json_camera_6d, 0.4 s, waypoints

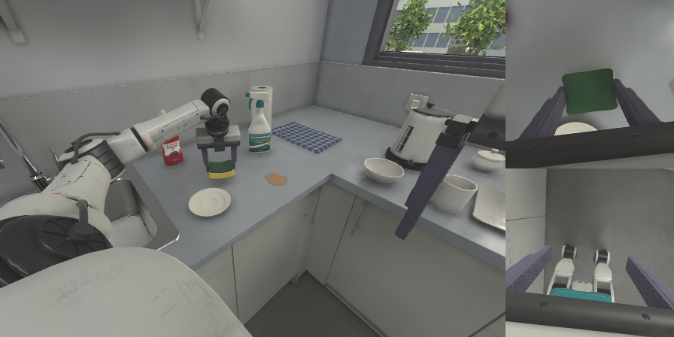R 226 97 197, 0 84 55, 65 42 -64, 128. L -115 -7 739, -6 63 77, 98 -11 17, 78. Camera 460, 0 -84 -55
{"right": {"position": [0.226, 0.097, 0.197], "rotation": [0.762, -0.355, 0.541, 0.647, 0.417, -0.638], "gripper": 0.128}, "left": {"position": [-0.115, -0.007, 0.739], "rotation": [-0.191, -0.768, 0.611, 0.980, -0.108, 0.170], "gripper": 0.078}}

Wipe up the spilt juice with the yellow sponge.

{"right": {"position": [0.226, 0.097, 0.197], "rotation": [0.763, -0.354, 0.542, 0.647, 0.418, -0.638], "gripper": 0.128}, "left": {"position": [-0.014, 0.008, 0.724], "rotation": [0.013, -0.778, 0.628, 1.000, 0.010, -0.007], "gripper": 0.077}}
